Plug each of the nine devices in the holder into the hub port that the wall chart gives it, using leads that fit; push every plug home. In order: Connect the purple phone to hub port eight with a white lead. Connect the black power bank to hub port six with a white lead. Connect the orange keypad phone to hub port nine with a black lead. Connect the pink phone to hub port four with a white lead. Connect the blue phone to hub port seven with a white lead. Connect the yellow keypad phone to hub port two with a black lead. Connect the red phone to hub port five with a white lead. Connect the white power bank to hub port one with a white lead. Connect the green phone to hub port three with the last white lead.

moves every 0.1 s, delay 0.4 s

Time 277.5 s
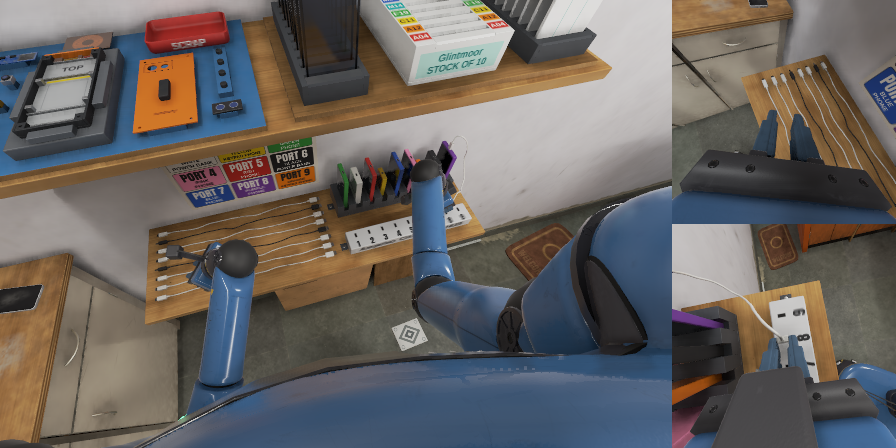C558 R588692383553583515527500404015e551646295 L414669321433572519527500596022e444652234

R501506501
R501508500500500500500
R501510500
R501512501
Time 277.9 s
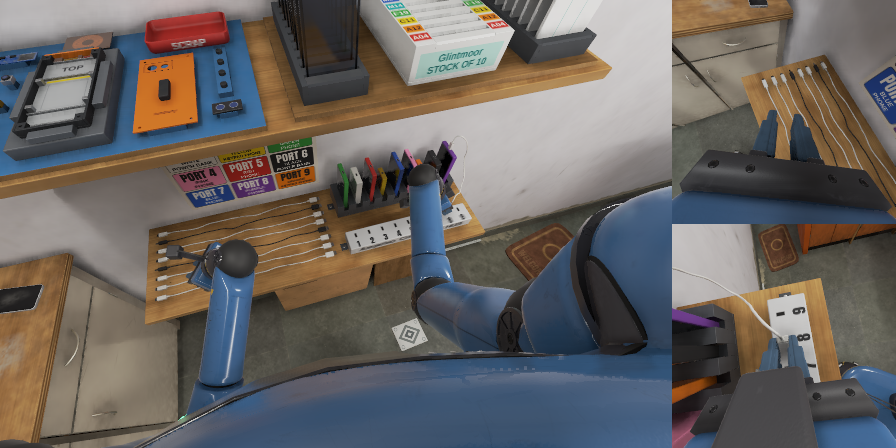C558 R588695383554583515527500404015e550646294 L414669321433572519527500596022e444652234

R502513501
R502511501
hold
hold
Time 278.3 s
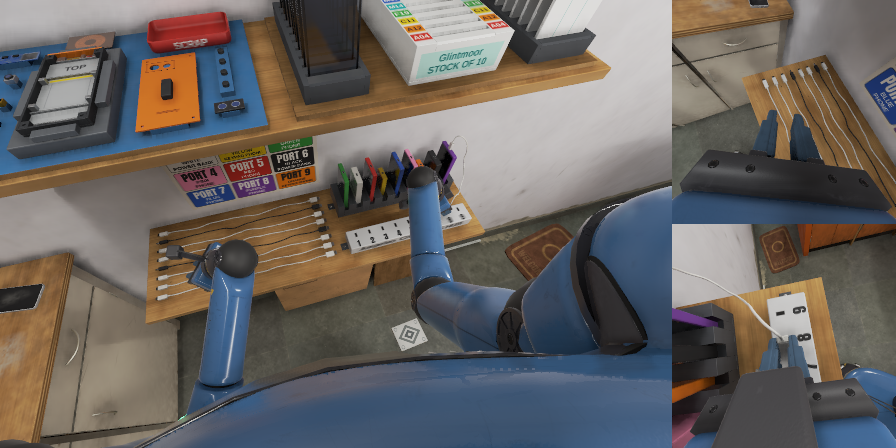C558 R588697384555582516527501404015e551646295 L414669321433572519527500596022e445652235

R501506500
R501503500499500501511
R500501500
R500500500500500501500
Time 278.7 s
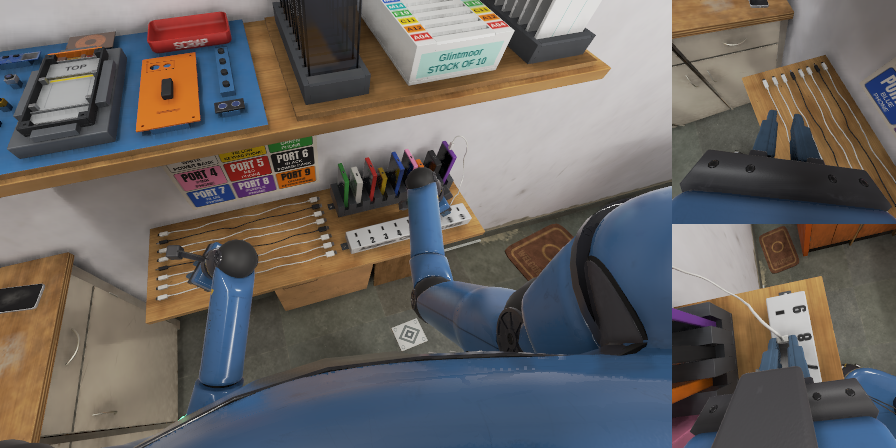C558 R589697384555582516527501404015e551646296 L414669321433572519527500596022e445652235

hold
hold
hold
R500498500
